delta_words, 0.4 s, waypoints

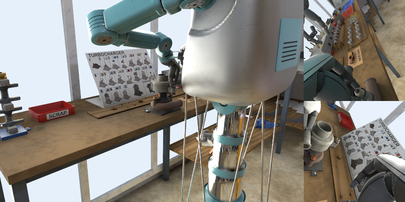R 190 204 1322, 0 100 0, -100 0 2, 17, tips 15 25 124, 16 69 126, 6 44 74. L 99 265 1111, 0 100 -1, -45 -1 -89, 9, tips 15 -30 124, 15 -64 125, 6 -44 74. Base. Camera 406, 0 30 95, 100 0 0

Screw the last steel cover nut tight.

R right 0 open 1t500500500i500500500m500500500 L up 1 near 2 cw 26 close 1t500501500i500500500m500501500
